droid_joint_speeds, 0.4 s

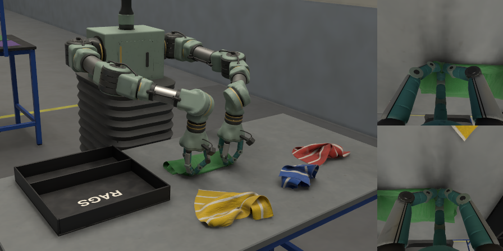R joints 89 10 -101 55 -112 101 -46, 604 -80 22, -10 1 -100, -52 -85 5, 0, tips 0 -15 144, 6 -1 145, -3 0 145. L joints 88 10 -101 55 -112 101 -44, 603 76 20, -10 0 -99, 54 -84 -5, 1, tips 0 13 144, 8 1 145, -4 0 146. Torso joints 346. Base. Camera 1646 -884 655, -75 57 -34, 59 81 4

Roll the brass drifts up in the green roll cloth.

[0.00, 0.01, 0.00, 0.01, -0.02, -0.02, 0.03, 1.00, 0.000, -0.039, 0.023, 0.074, 0.041, 0.048, -0.072, 0.042, 0.047, 0.00, 0.00, 0.00, -0.01, 0.00, -0.02, -0.01, 1.00, 0.000, 0.036, 0.023, 0.070, -0.040, 0.045, -0.076, -0.044, 0.047, 0.000, 0.000, 0.000, 0.000]
